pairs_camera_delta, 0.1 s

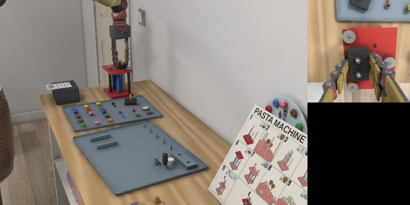R -159 -199 2072, 1 93 38, -91 17 -38, 40. Base. Camera 745, -1 -93 -37

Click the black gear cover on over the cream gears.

position x=+0 y=+0 z=+0 grip=+13 | base forward=+0 left=+0 turn_left=+0.0
